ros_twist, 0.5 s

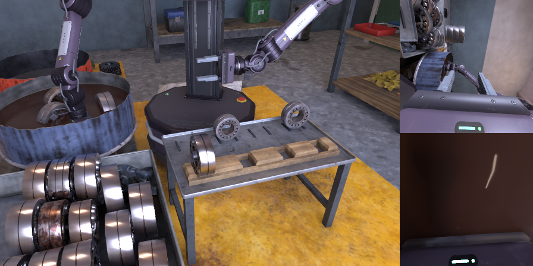R 323 -421 209, 1 0 -100, -67 -74 0, 35. L 257 56 524, 47 -88 0, 0 0 100, 56. Base. Camera 1224 265 872, -83 -18 -52, -21 98 -1

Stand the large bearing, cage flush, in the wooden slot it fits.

right_twist: {linear: {x: -0.001, y: -0.001, z: 0.000}, angular: {x: 0.00, y: 0.01, z: -2.09}}
right_gripper: {position: 0.060}
left_twist: {linear: {x: 0.000, y: 0.000, z: 0.000}, angular: {x: 0.00, y: 0.00, z: 0.00}}
left_gripper: {position: 0.056}
cmd_vel: {linear: {x: 0.000, y: 0.000}, angular: {z: 0.000}}
